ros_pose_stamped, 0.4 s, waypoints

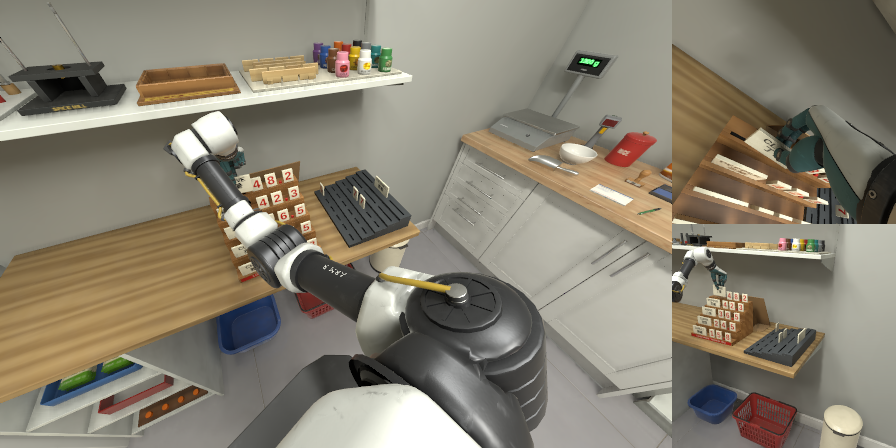R 693 -244 279, 4 -2 -100, 93 -36 4, 2, tips 15 39 124, 24 56 125, 6 55 125, -10 42 56, -22 42 51. Base. Head -45 46. Camera 51 -60 686, 49 -49 -72, -70 -71 0
pose: {position: {x: 0.6931, y: -0.2441, z: 0.2792}, orientation: {x: 0.824, y: 0.566, z: 0.012, w: 0.018}}
gripper: {position: 0.0015}
thumb: {thumb_x: 0.0155, thumb_y: 0.0391, thumb_z: 0.1242}
index: {index_x: 0.0238, index_y: 0.0560, index_z: 0.1250}
middle: {middle_x: 0.0065, middle_y: 0.0552, middle_z: 0.1253}
ring: {ring_x: -0.0104, ring_y: 0.0420, ring_z: 0.0561}
little: {little_x: -0.0219, little_y: 0.0416, little_z: 0.0513}
base: {forward: 0.0000, left: 0.0000, turn_left: 0.000}
head: {pan: -0.781, tilt: 0.798}

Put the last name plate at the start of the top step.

pose: {position: {x: 0.7179, y: -0.2231, z: 0.2698}, orientation: {x: 0.808, y: 0.589, z: 0.014, w: 0.019}}
gripper: {position: 0.0001}
thumb: {thumb_x: 0.0162, thumb_y: 0.0501, thumb_z: 0.1206}
index: {index_x: 0.0228, index_y: 0.0509, index_z: 0.1232}
middle: {middle_x: 0.0063, middle_y: 0.0501, middle_z: 0.1229}
ring: {ring_x: -0.0106, ring_y: 0.0423, ring_z: 0.0557}
little: {little_x: -0.0209, little_y: 0.0404, little_z: 0.0526}
base: {forward: -0.0001, left: -0.0004, turn_left: 0.000}
head: {pan: -0.779, tilt: 0.798}
